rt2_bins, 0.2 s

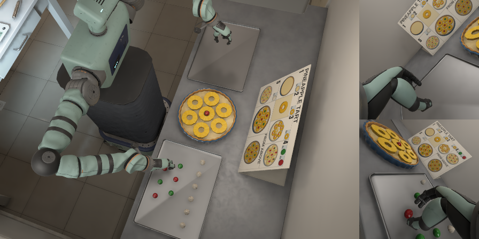R 422 -369 45, 0 0 -100, 93 38 0, 33, tips 13 16 105, 21 62 105, 6 63 105. L 504 242 135, -1 0 -100, -100 0 1, 24, tips 13 -14 105, 13 -65 106, 5 -37 62. Base. Camera 694 -605 1293, -20 34 -92, 94 32 -9

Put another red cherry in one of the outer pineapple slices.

0 128 129 128 128 128 128 147 128 128 128 128 128 128 128 128 128 128 128 128 128 128 128 180 128 128 128 128 128 128 128 128 128 128 128 128
